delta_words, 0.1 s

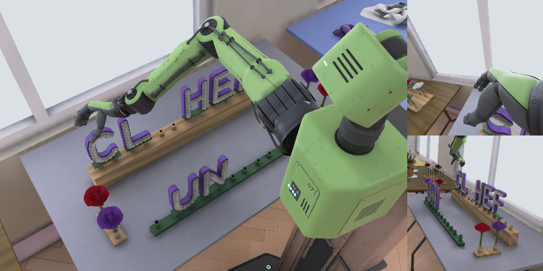R -362 962 773, -55 71 -44, -66 -5 75, 69, tips 15 5 125, 21 88 126, 4 89 125, -13 89 122. Base. Camera 2055, 1 79 62, 100 -1 0

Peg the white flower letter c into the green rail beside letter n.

R away 5 cw 1 close 1t500500500i501500500m500500500r500500500 B500500500
